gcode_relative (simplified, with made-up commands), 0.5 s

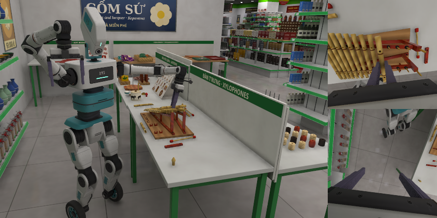R 420 -429 447, 0 0 -100, 50 87 0, 128. L 516 319 169, -12 -17 -98, 81 -58 0, 17. Base. Camera 1565 -1138 739, -58 75 -31, 79 62 2

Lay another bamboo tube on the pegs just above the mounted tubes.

T2 G91 G1 X0.3 Y0.6 Z-29.0 A-0.5 B-0.1 C-0.5 S0.0
